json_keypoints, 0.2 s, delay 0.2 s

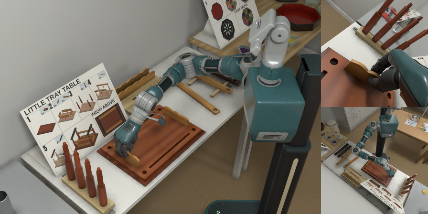R 560 15 66, 12 9 -99, 63 76 15, 4, tips 14 37 125, 21 56 126, 4 56 126, -10 40 66, -21 39 60. Base. Camera 414 1136 1308, 1 -75 -66, -100 -2 1
{"arm": {"points": [545.8, 3.5, 184.4, 552.9, 5.5, 64.0, 567.9, 23.7, 67.6], "thumb": [14.0, 36.7, 124.9], "index": [20.8, 55.5, 126.2], "middle": [4.2, 55.6, 126.4], "ring": [-9.8, 40.2, 66.0], "little": [-21.2, 39.1, 59.6]}, "base": [0.0, 0.0, 0.000]}

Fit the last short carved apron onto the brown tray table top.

{"arm": {"points": [548.0, 1.9, 180.0, 554.7, 6.9, 59.8, 567.2, 22.1, 62.8], "thumb": [14.1, 46.7, 122.1], "index": [20.4, 49.9, 124.4], "middle": [3.8, 51.5, 124.7], "ring": [-10.1, 40.4, 66.5], "little": [-21.1, 39.2, 60.0]}, "base": [-0.2, 0.1, 0.000]}
